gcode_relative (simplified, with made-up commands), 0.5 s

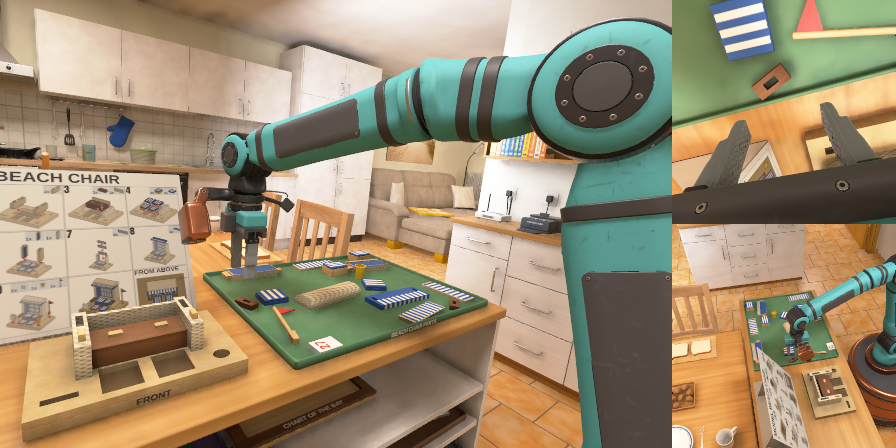R 598 435 899, 0 1 -100, -93 -37 0, 66. Base. Camera -127 427 1136, 95 -24 -18, -22 -97 9

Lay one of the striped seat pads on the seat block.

G91 G1 X36.3 Y-44.6 Z-35.4 A0.0 B0.0 C-0.9 S66.3
